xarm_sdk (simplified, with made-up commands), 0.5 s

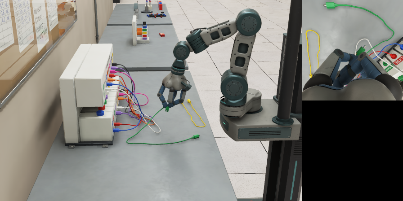R 421 75 117, 18 -4 -98, 93 -31 19, 0, tips 0 3 148, -23 0 93, 0 18 155, 16 0 121. Base. Camera 565 1698 789, -3 -93 -37, -100 4 -1
arm.set_servo_cartesian([420.5, 75.2, 116.9, 169.3, -0.8, 71.9])
arm.set_gripper_position(0)
arm.move_thumb(0.0, 3.1, 147.5)
arm.move_index(-23.2, 0.0, 93.3)
arm.move_middle(0.0, 18.4, 155.0)
arm.move_ring(16.2, 0.0, 121.5)
base.move(0.0, 0.0, 0.0)

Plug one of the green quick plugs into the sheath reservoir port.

arm.set_servo_cartesian([450.3, 66.2, 101.8, 169.8, -13.1, 26.3])
arm.move_thumb(0.0, 4.3, 147.0)
arm.move_index(-23.9, 0.0, 97.9)
arm.move_middle(0.0, 6.3, 147.9)
arm.move_ring(24.2, 0.0, 105.5)
base.move(0.2, 0.0, 0.0)
